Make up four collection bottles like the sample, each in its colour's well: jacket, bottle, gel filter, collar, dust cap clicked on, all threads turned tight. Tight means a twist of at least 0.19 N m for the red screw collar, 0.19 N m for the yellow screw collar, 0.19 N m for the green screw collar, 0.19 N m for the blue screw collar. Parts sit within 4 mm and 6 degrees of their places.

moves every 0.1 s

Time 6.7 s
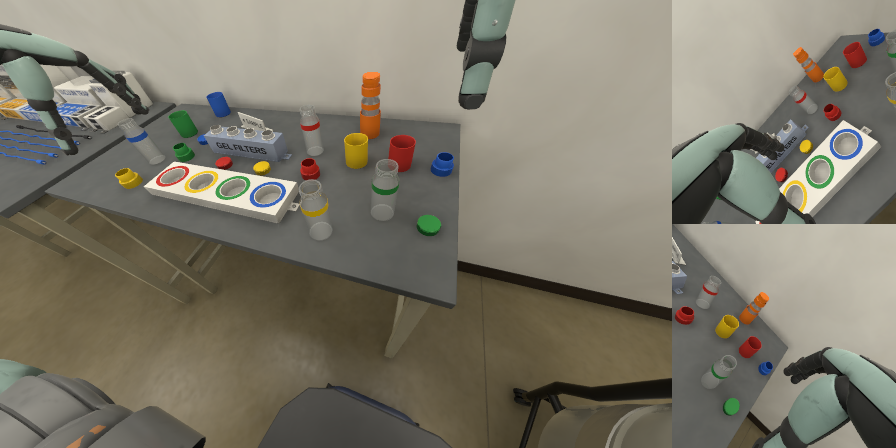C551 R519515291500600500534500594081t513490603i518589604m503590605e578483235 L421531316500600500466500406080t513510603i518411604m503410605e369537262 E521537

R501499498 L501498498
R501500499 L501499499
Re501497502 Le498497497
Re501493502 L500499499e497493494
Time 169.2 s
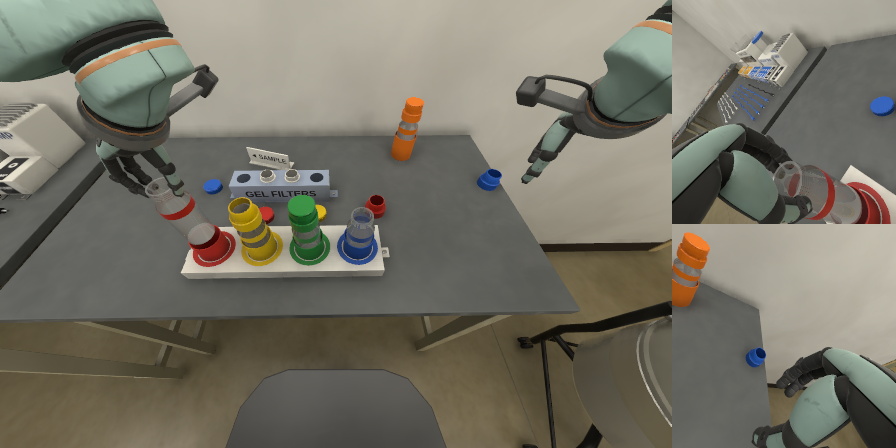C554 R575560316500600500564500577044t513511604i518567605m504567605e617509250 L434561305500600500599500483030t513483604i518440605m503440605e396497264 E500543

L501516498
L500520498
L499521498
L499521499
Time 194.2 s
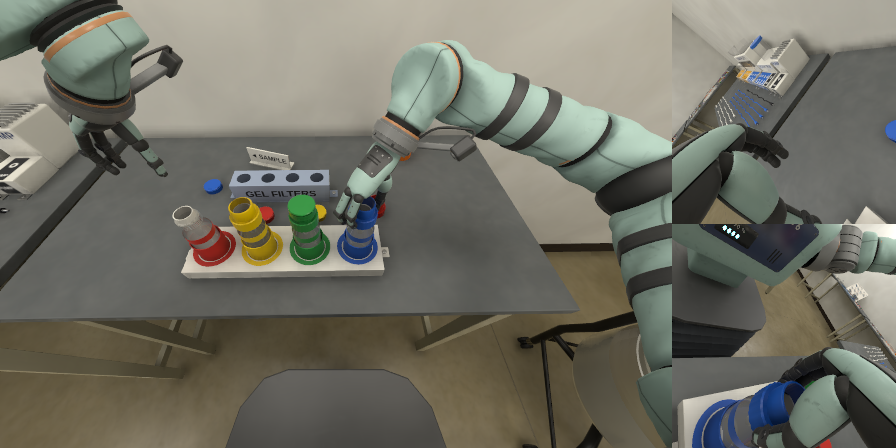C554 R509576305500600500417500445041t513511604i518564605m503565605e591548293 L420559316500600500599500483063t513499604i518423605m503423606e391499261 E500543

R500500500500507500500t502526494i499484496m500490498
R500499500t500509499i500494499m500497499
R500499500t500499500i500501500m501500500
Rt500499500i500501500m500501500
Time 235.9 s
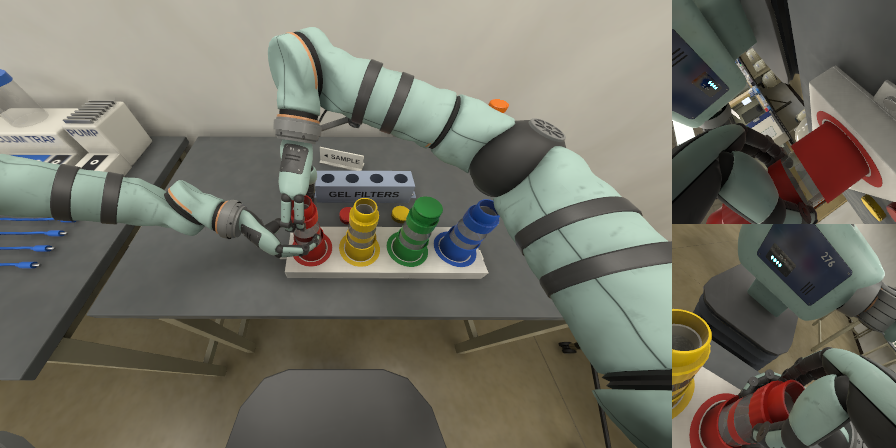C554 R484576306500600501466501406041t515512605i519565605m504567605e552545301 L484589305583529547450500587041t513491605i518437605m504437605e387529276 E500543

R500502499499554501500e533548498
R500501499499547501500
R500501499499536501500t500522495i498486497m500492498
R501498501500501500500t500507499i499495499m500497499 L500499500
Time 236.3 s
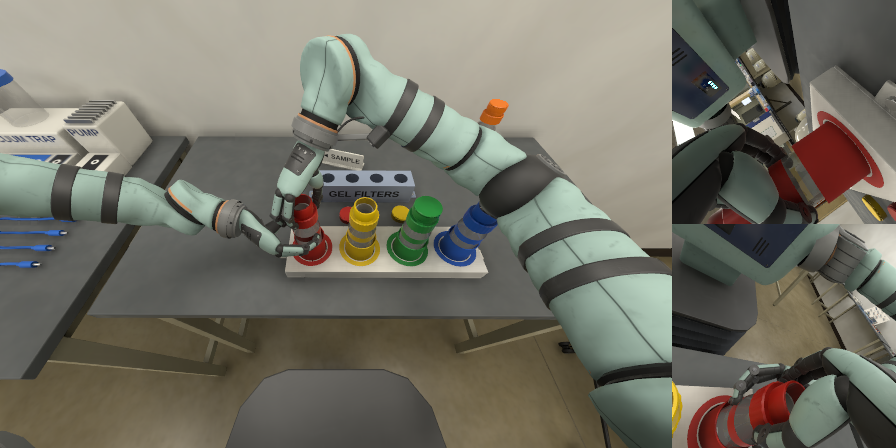C554 R484575306501600501434501425042t514512604i518565605m504567605e561557301 L484589305583529547450500587041t513491605i517438605m504438605e387529277 E500543

Rt500499500i500501500m500501500
Rt501499500i501501500m500501500
Rt501499500i500502500m500502500
Rt501498500i500502500m500502500
Rt500494500i500505500m500505500
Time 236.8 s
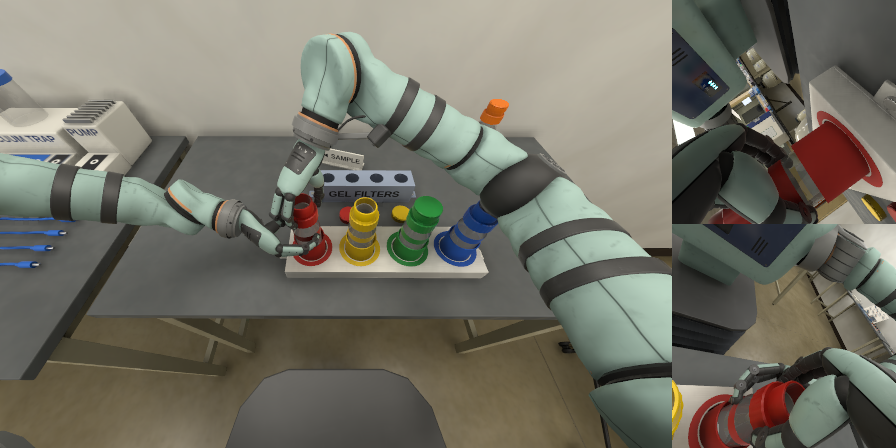C554 R484575306501600501433502426047t514509604i519568605m504570605e561556301 L484589305583529547450500587041t513491605i517437605m503438605e387529277 E500543

Rt499493500i500507500m500507500
Rt499495500i499505500m500504500
Rt499498500
R501499499t499500500e502495500
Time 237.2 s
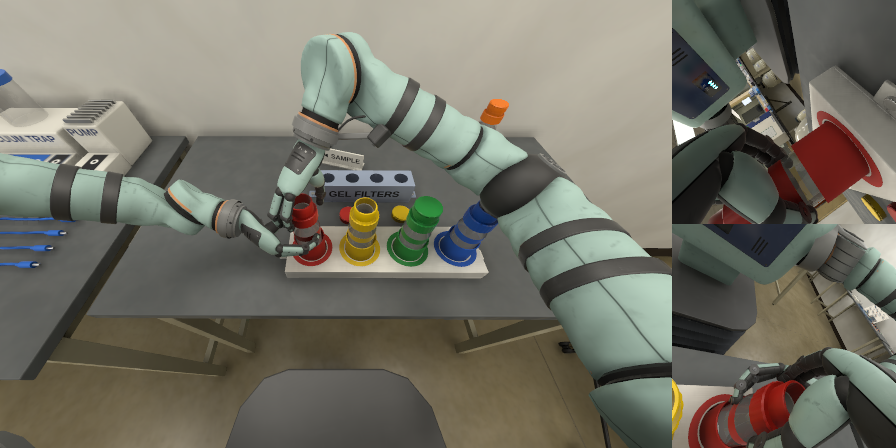C554 R484575306501600501433501426059t513503604i518574605m504575605e561556301 L484589305583529547450500587041t513491605i517437605m503438605e387529276 E500543

Re507482501
Re510470501
Re509465500
Re506463498
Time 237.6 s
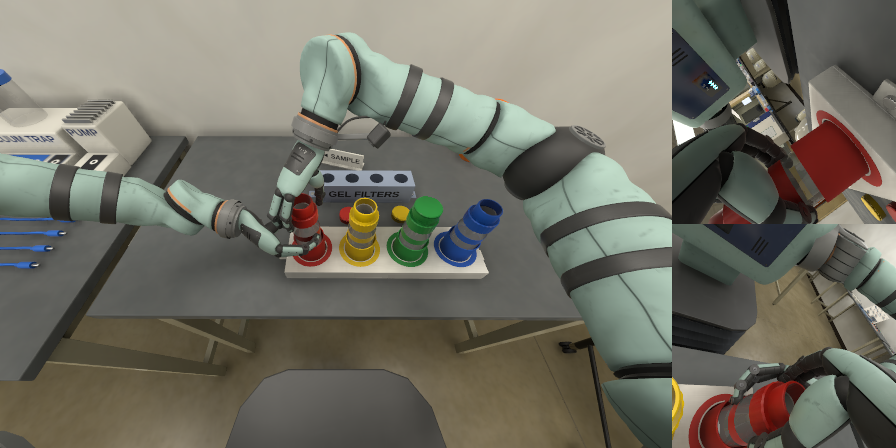C554 R484575306501600501433501426059t513504604i518574605m504575605e564545301 L484588305583529547450500587041t513491605i517437605m503438605e386529276 E500543

Re504462496
Re500468496
hold
Re499494499
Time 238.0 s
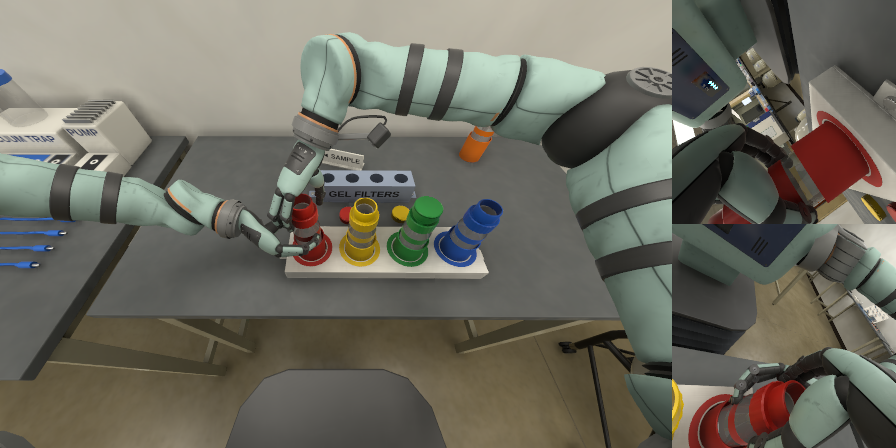C554 R484575306501600501433501426059t513504604i518574605m504575605e565532299 L484588305583529547450500587041t513491605i517437605m503438605e387529276 E500543

hold
hold
hold
R501498498
R501498499500497500500
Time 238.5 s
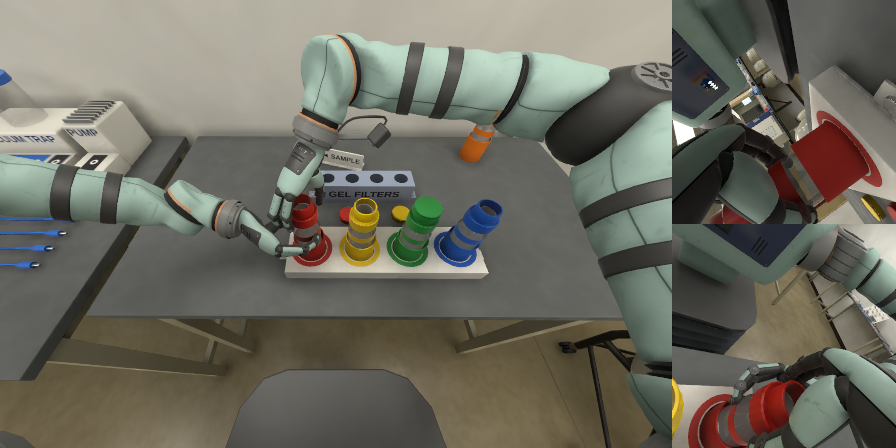C554 R484575306501600501433501426059t513504604i518574605m504575605e565531299 L484589305583529547450500587041t513491605i517437605m503438605e387529276 E500543

R501498499499480500500
R501500500499463500500
R500500500500452500500
R500499499500446500500
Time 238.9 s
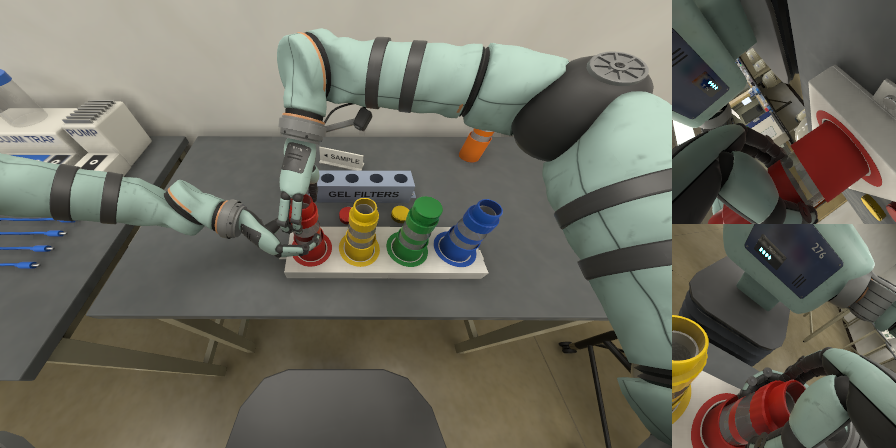C554 R484576306500600500476500403059t513504604i518574605m504575605e552529299 L484589305583529547450500587041t513491605i517437605m503438605e387529276 E500543

R500498499500444500500
R500498499500443500500
R501498499501443500500
R501498499501443500500
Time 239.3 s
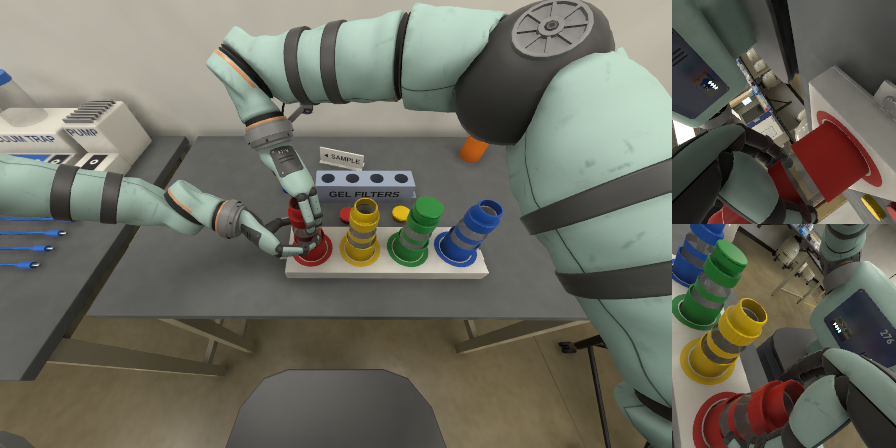C554 R484575306499600500559500419059t513504604i518574605m504575605e532519292 L484589305583529547450500587041t513491605i517437605m503438605e387529276 E500543

R501499499501443499500e477482482
R501499499501444499500e490486488
R501499499501444500500
R501498499501443500500
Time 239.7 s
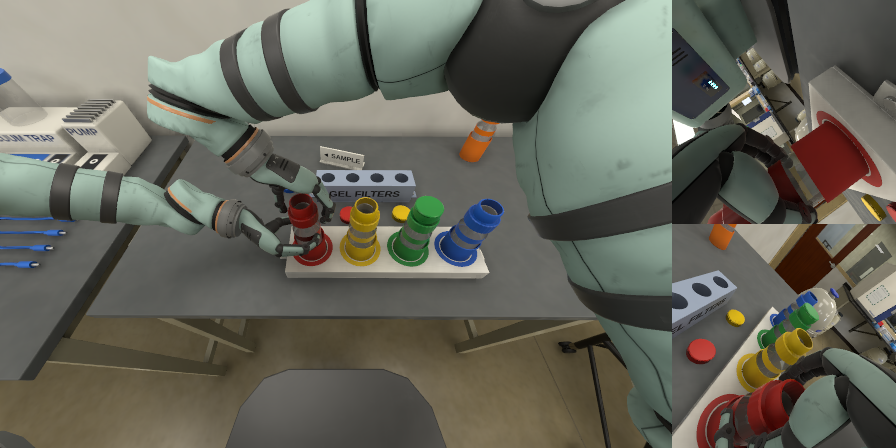C554 R484575306500600500600500493059t513504604i518574605m504575605e527510286 L484588305583529547450500587041t513491605i517437605m503438605e387529276 E500543

R501498499500444500500
R500498499500445500500e522487501
R500498499500444500500
R500498498500444501500
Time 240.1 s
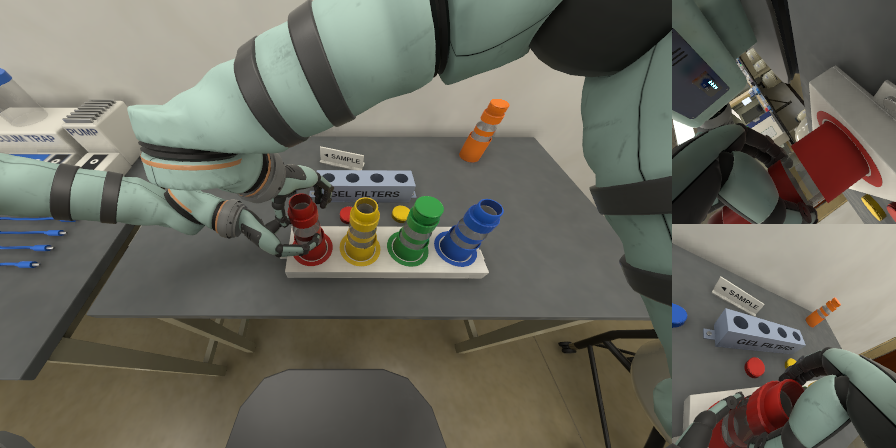C554 R484575307500600500577500564059t513504604i518574605m504575605e536503285 L484588305583529547450500587041t513491605i517437605m503438605e387529276 E500543

R501499498500445501500
R501499498500445500500
R501499498500445500500e550510511
R501498498499445501500
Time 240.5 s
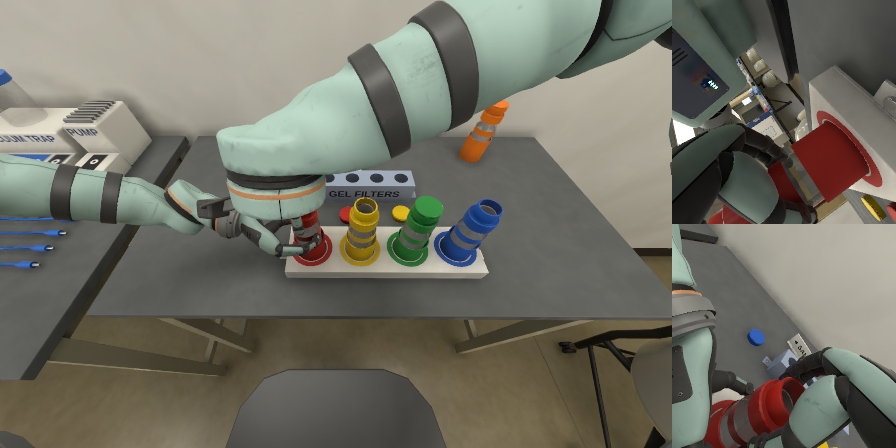C554 R483575306501600500490500599059t513504604i518574605m504575605e555503288 L484589305583529547450500587041t513491605i517437605m503438605e387529276 E500543

R501499498499444501500e555526511
R502499499499446501500t500503500i500497500m500497500
R502499500499454501500t500506500i500495500m500495500
R501498500500465501500i500495500m500495500
